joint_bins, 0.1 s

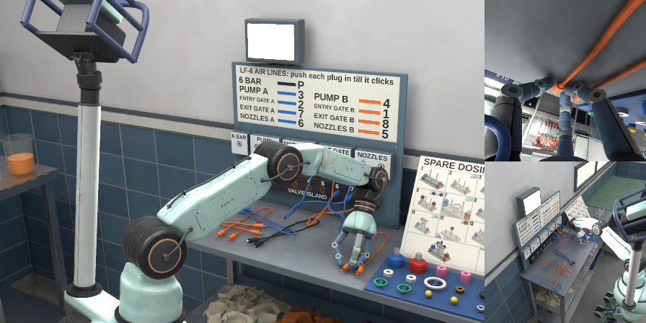R joints 13 55 52 -13 95 70, 487 -185 875, -56 -14 -82, 17 -98 5, 15, tips 0 -30 146, 6 3 145, -8 5 147. Torso joints 230. Base. Camera -728 -995 1677, 67 67 -32, 70 -71 -3

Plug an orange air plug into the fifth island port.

128 128 128 128 128 128 28 128 127 128 128 128 128 128 128 128 128 128 128 128
